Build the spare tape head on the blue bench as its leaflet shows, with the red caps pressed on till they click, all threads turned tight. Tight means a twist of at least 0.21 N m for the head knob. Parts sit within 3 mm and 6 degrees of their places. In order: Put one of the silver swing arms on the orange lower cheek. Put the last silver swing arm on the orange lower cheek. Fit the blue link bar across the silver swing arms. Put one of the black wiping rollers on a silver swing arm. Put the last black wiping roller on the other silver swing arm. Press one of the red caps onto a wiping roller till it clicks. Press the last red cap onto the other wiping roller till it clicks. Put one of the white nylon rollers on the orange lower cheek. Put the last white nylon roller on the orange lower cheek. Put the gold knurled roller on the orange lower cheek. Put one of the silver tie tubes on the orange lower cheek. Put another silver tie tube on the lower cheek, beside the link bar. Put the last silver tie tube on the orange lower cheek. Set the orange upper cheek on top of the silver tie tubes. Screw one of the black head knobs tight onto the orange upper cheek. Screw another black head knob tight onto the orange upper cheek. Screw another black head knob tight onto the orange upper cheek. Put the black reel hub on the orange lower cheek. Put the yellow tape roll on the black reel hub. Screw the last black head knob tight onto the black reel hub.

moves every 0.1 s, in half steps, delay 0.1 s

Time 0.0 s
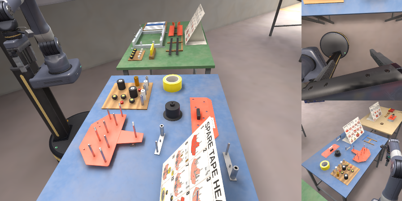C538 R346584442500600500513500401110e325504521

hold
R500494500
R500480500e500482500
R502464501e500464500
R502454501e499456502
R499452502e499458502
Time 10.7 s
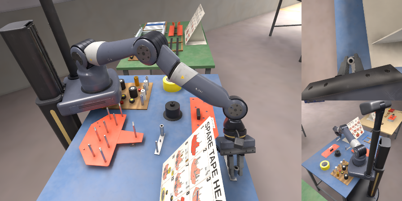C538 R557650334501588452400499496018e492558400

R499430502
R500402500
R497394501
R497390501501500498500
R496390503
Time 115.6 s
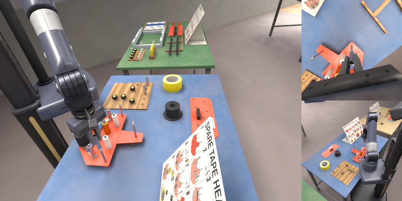C538 R439621354500600501439501421014e409501405

R500518500
R499522502
R501516503
hold
R499500502
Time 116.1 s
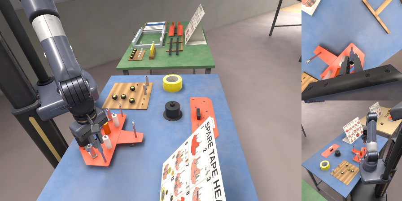C538 R439626354500600500439500421014e410503402

hold
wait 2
R502528501
R502556501
R500564500
R499562502
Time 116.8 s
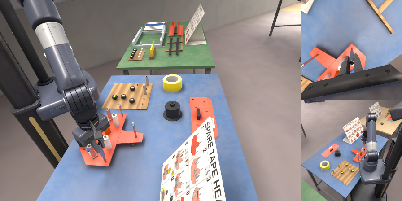C538 R439634354500600501439500421014e412506399

R499546502
R499528502
R499510502
R499502502
hold
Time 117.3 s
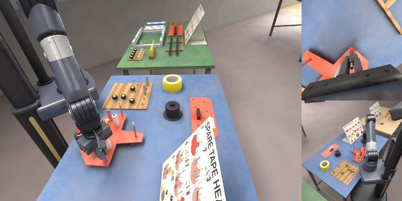C538 R439643354500600500439500421014e416512393

hold
R502500501500500500510
hold
hold
hold
R499482502
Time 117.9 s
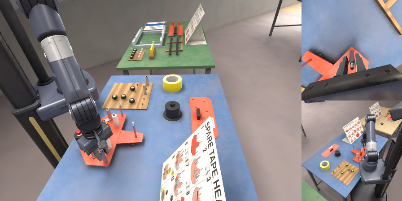C538 R439643354500600500439500421024e416513393

R499452502
R499422502
R499404502
R503408515500500500507
R511428542
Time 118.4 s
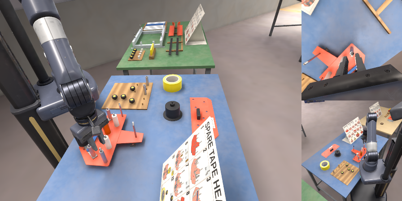C538 R439625354501600500439500421024e411504401

R521452570
R527482589
R530496600
R530500600
R530500600
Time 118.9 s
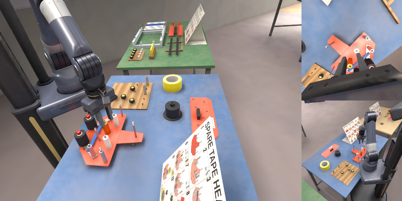C538 R445617376500600500439500421031e409495417

R531500603
R529500602
R530500600
R531500603
R530500600
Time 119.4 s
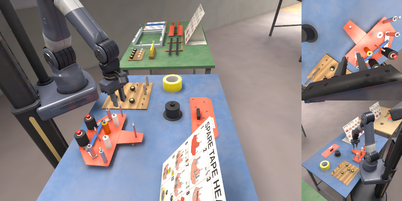C538 R454617404500600500439500421031e410491430

R530500600
R531502598
R532508601
R532514601
R530516600
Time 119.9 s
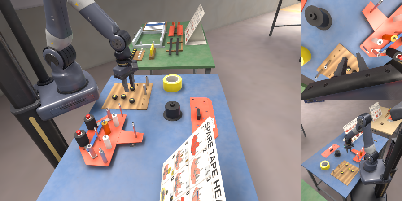C538 R462618431500600499439499421031e413490441

R531518598
R532522597
R532522597
R531526596
R530534593
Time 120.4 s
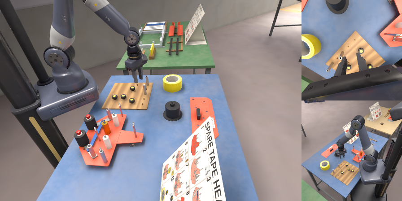C538 R470624458500600499439499421031e423494452

R523544571
R514554537
R505546512
hold
R500504500
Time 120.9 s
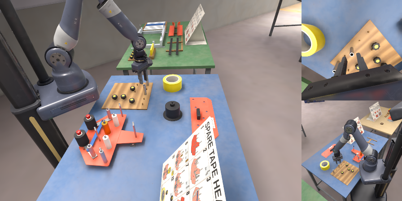C538 R474635471500600500439500421031e434502462

hold
hold
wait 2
R499498497
hold
hold
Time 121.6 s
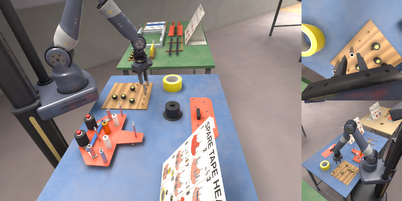C538 R474635471500600500439500421031e435502462

hold
R498518499
R498536499
R498542499
R498540499
R498532499
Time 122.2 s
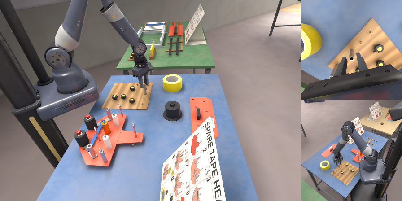C538 R474643471500600500439500421031e440506463

R500524500
R500512500
hold
hold
R498498499500500500469
hold
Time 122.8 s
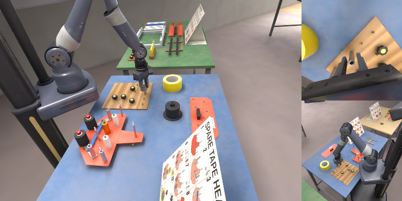C538 R474647471500600500439500421031e444510464

hold
hold
hold
hold
hold
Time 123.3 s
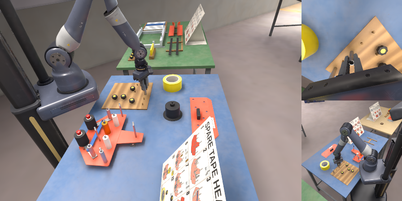C538 R474647471500600500439500421014e444510464

hold
R499470497
R497440494
R482430470
R469438443
R460450426
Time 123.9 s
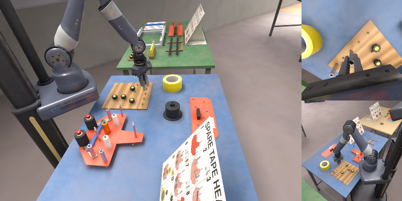C538 R472637468500600500439500421014e435502460

R456460417
R455464415
R456464417
R454464416
R453464414
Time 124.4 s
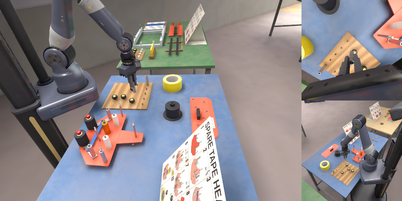C538 R461625447500600501439501421014e420493448

R455468415
R455472415
R454478412
R451486410
R451492408
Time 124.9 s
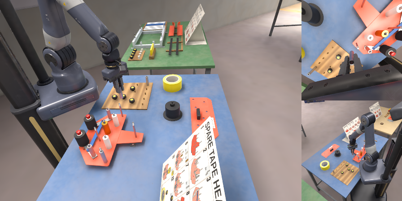C538 R448617423501600501439501421014e405488440

R453496409
R453498409
R453498409
R453496409
R452496411
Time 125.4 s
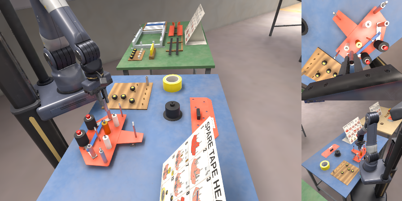C538 R435616399501600501439501421014e400488432

R461498425
R472500442
R485500469
hold
R500500500
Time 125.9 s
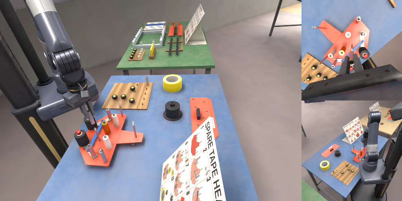C538 R426615382500600501439501421014e398489425

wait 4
R502500501
hold
hold
hold
R501514503
R502526501
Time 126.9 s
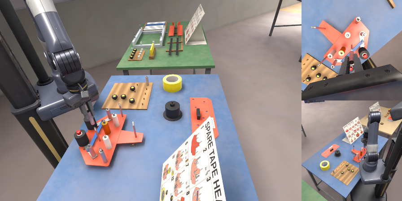C538 R426615381500600500439500421014e398490425

R502526501
R500520500
R499518502
R500516500
R502518501
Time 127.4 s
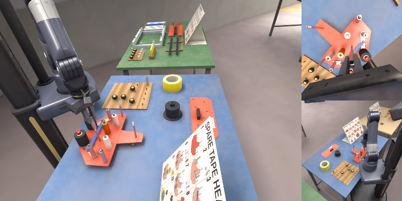C538 R427622382500600500439500421014e402492420

R502520501
R499512502
R499506502
hold
hold
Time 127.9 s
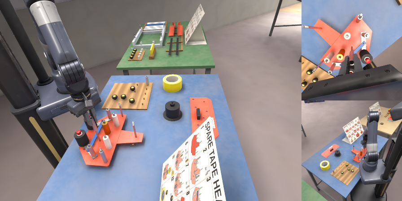C538 R427625382500600500439500421014e403493417

R499504502
R498500504
hold
R498502504
R499504502
R499506502
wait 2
R502504501
R503502499
hold
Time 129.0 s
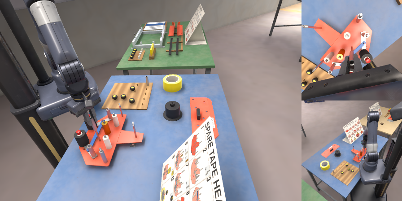C538 R427625382500600500439500421014e403493418

hold
R502504501
R499506502
hold
hold
hold
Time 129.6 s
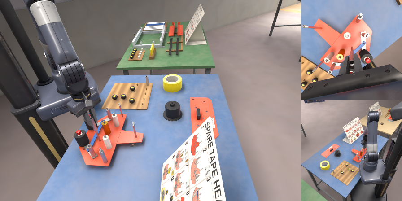C538 R427625382500600500439500421014e403493417

R499504502
R498502504
hold
hold
R499504502
R499506502
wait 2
R502504501
R502502501
R504502502
hold
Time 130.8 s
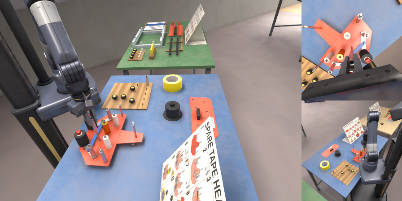C538 R427625382500600500439500421014e403493418

R502504501
R502506501
hold
hold
R499504502
R497502501
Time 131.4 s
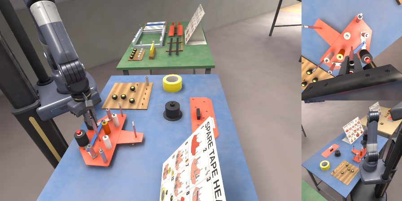C538 R427625382500600500439500421014e403493417

hold
R497502501
R499502502
R502504501
hold
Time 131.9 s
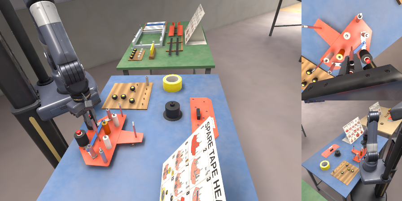C538 R426625382500600500439500421014e403493417

hold
hold
R499528502
R499556502
R500566500
